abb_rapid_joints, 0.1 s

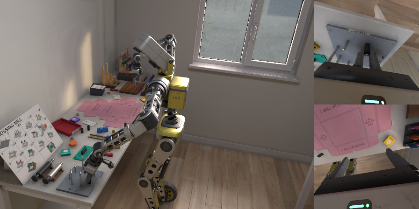R joints -7 127 -7 122 117 -60 25, 330 -370 231, 0 0 -100, 0 -100 0, 110. L joints 76 102 -111 86 105 -39 -25, 291 613 48, 31 1 -95, 1 100 1, 16. Torso joints 449. Base. Camera -258 1664 1072, 17 -88 -44, -97 -22 6
T_ROB_R: MoveAbsJ [-7.4,127.2,-6.7,122.1,116.9,-59.6,24.9], vmax, fine, tool0;
T_ROB_R: g_MoveTo 110.0;
T_ROB_L: MoveAbsJ [76.2,101.9,-111.0,85.9,104.6,-39.0,-25.0], vmax, fine, tool0;
T_ROB_L: g_MoveTo 16.4;
Set_torso [449.4];
Set_base [0.0,0.0,0.0];

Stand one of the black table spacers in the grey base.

T_ROB_L: MoveAbsJ [76.1,101.7,-111.3,85.7,104.9,-38.6,-25.2], vmax, fine, tool0;
T_ROB_L: g_MoveTo 8.3;
